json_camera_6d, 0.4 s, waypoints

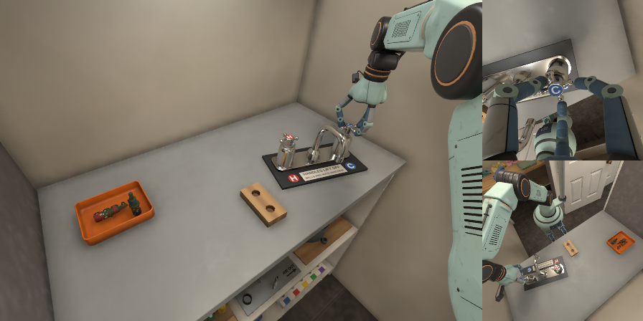R 342 -103 721, -5 76 64, 89 33 -31, 47, tips 0 -36 147, 26 14 146, -26 14 146. Base. Camera 490, 5 -76 -64
{"arm": {"position": [0.342, -0.103, 0.721], "rotation": [0.451, -0.557, 0.697, 0.891, 0.328, -0.314], "gripper": 0.047, "thumb": [0.000, -0.036, 0.147], "index": [0.026, 0.014, 0.146], "middle": [-0.026, 0.014, 0.146]}, "base": [0.000, 0.000, 0.000]}

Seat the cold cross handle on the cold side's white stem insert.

{"arm": {"position": [0.343, -0.117, 0.710], "rotation": [0.451, -0.557, 0.697, 0.891, 0.328, -0.314], "gripper": 0.037, "thumb": [0.000, -0.028, 0.146], "index": [0.021, 0.012, 0.147], "middle": [-0.021, 0.012, 0.147]}, "base": [0.000, 0.000, 0.000]}
